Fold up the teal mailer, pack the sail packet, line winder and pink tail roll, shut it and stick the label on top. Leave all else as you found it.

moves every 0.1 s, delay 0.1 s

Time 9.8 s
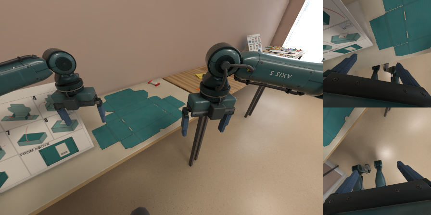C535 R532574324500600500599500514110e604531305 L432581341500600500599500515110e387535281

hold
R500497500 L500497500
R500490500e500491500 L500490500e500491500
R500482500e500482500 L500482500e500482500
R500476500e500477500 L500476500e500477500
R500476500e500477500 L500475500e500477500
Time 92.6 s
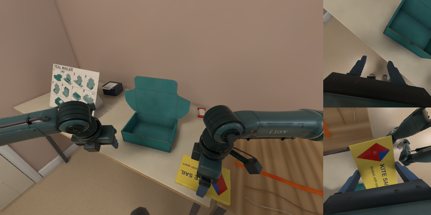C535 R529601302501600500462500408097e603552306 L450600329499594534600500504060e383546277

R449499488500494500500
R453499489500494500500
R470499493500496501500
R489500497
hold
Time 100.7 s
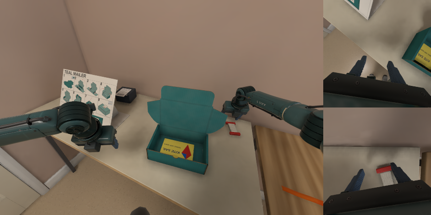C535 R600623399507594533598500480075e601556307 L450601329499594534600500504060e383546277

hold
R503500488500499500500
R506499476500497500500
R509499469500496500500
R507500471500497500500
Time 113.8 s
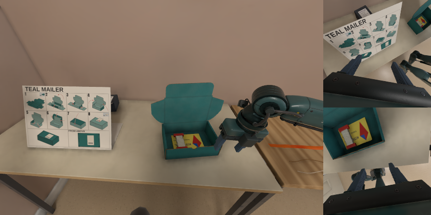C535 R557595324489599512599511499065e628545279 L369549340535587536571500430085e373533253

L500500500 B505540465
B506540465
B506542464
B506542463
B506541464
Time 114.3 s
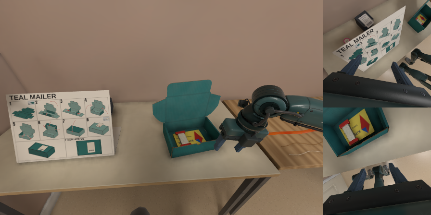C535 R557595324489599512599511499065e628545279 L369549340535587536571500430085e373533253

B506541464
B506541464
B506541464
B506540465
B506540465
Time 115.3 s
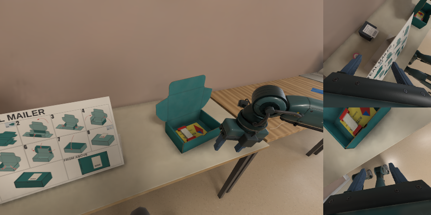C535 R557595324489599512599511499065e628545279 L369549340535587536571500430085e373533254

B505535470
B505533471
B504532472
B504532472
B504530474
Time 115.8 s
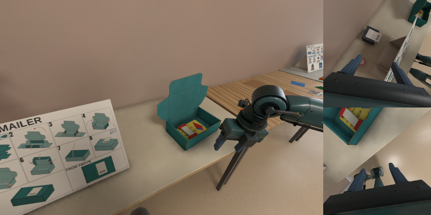C535 R557595324489599512599511499065e627545278 L369549340535587536571500430085e371533255

B504528475
B504527477
B503525478
B503524479
B503521481
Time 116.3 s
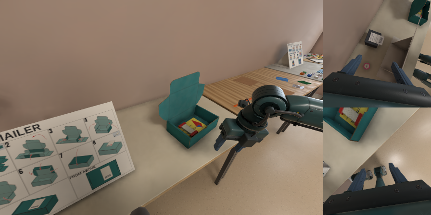C535 R557595324489599512599511499065e628545279 L369549340535587536571500430085e372533254

B503520483
B502518484
B501516486
B501514488
B502512490
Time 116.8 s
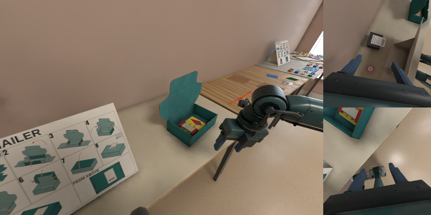C535 R557595324489599512599511499065e627545278 L369549340535587536572500430085e372533255

B502510491
B501508493
B500506495
B500504497
hold
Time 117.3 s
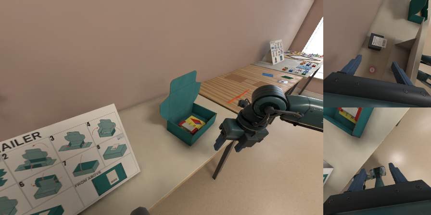C535 R557595324489599512599511499065e627545278 L369549340535587536572500430085e371533255

hold
hold
L497521499500502500500
L494542499500503500500
L492552498500504500500
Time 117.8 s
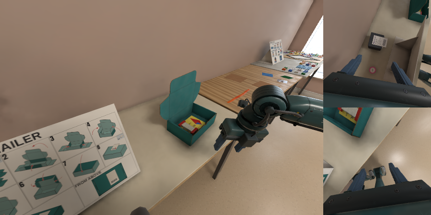C535 R557595324489599512599511499065e626545278 L368555339536587535570500429085e370535254

L493550498500504500500
L493549498500504500500
L493550498500503500500
L493551496500503501500
L494549494e498511492
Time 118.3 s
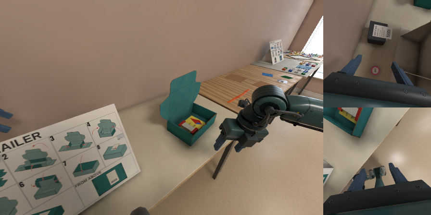C535 R557595324489599512599511499065e627545278 L364582338538587532565499424085e369544250

L494550491500501500500e498508490
L493549488e498510490
L494548486
L495548486
L495548485
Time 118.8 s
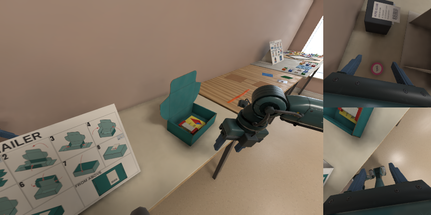C535 R557595324489599512599511499065e627545278 L362608333539586532564500423085e368550246

L495545485
L498528491
L499510497
L500500500
hold
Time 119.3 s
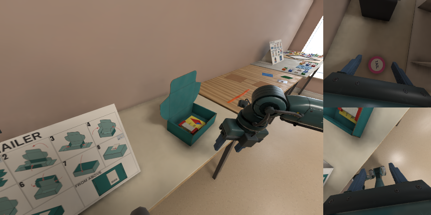C535 R557596324489599512599511499065e627545278 L360623328539586532564500423085e368555243

L500501499
L498509495
L497517492
L497520494
L499518498
L500511500
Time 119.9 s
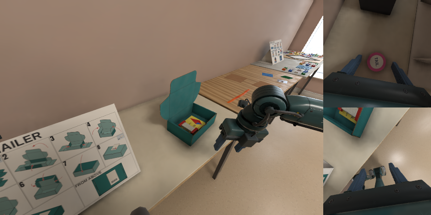C535 R557595324489599512599511499065e627545278 L359629325539586532564500423085e368557243

hold
hold
L501500500500500501464
L500500500
hold
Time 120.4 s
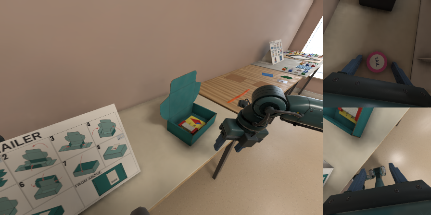C535 R557596324489599512599511499065e627545278 L359632325538587532564500423079e368558243

hold
hold
hold
hold
hold
L501480504500500499493
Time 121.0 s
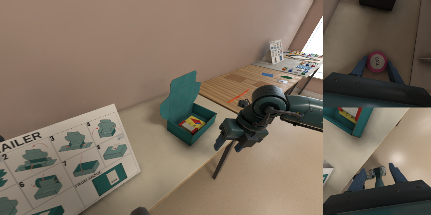C535 R557595324489599512599511499065e627545278 L359632325538587532564500423055e368558243

L503459509500500499504
L503449512e497482501
L504452512
L505451513
L506452512
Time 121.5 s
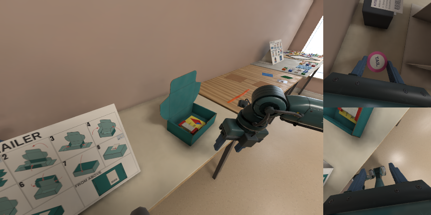C535 R557595324489599512599511499065e627545278 L361610330538587532564500423055e367552243

L507451513
L508452512
L509452509
L509451506
Re501500500 L509451504e502485507
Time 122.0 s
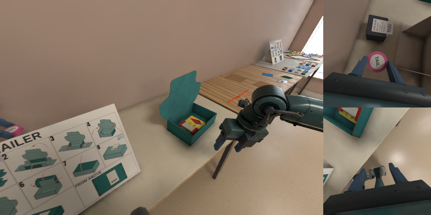C535 R557595324489599512599511499065e627545278 L364584336538587532564500423055e368546247

L510451502e502483507
L510451501
L510452501
L510452501
L510455501
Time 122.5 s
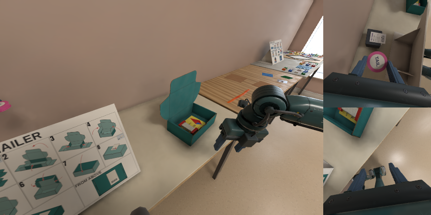C535 R557595324489599512599511499065e627545278 L369558337538587532564500423055e369538252

L506470501
hold
L500500500
hold
hold
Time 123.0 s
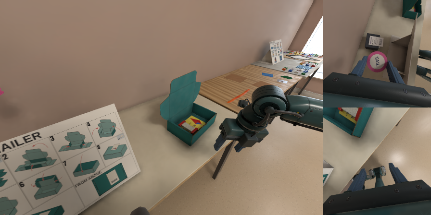C535 R557595324489599512599511499065e627545278 L372548338538587532564500423055e371534255

B500499501
B500497502
B501494503
B501492504
B501490506
B501488507
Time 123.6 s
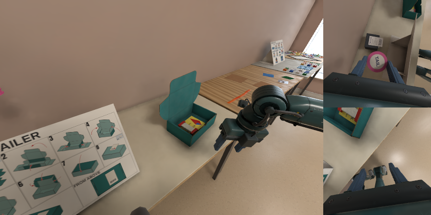C535 R557595324489599512599511499065e627545278 L372548338538587532564500423055e371534255

B502485509
B502483510
B502481511
B502479512
B503476514
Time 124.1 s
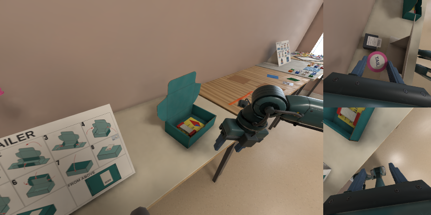C535 R557595324489599512599511499065e627545278 L372548338538587532564500423055e371534255

B503474515
B503473516
B503472517
B504470518
B504468518
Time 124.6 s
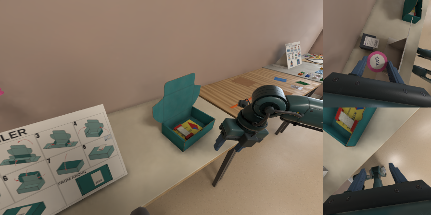C535 R557595324489599512599511499065e627545278 L372548338538587532564500423055e371534255

B504466519
B504465520
B504464521
B505463522
B505462523
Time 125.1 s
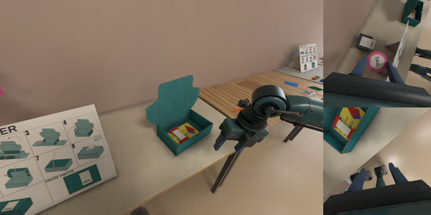C535 R557595324489599512599511499065e627545278 L372548338538587532564500423055e371534255

B505462523
B505461523
B505459523
B505459524
B505459524
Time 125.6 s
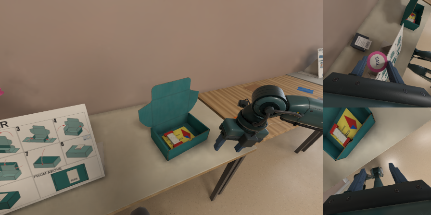C535 R557595324489599512599511499065e627545278 L372548338538587532564500423055e371534255

B505458524
B505458524
B505459524
B505460524
B505460524
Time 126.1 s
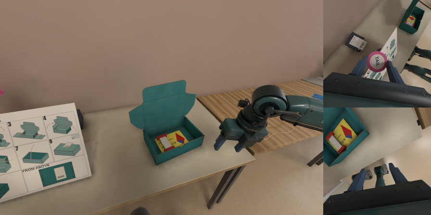C535 R557596324489599512599511499065e626545278 L372548338538587532564500423055e371534255

B505460523
B505460523
B505461523
B504462522
B504463522
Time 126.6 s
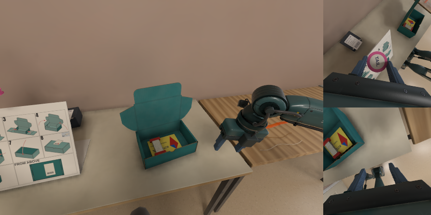C535 R557596324489599512599511499065e626545278 L372548338538587532564500423055e371534255

B504465521
B505466520
B504466519
B504468518
B503469518
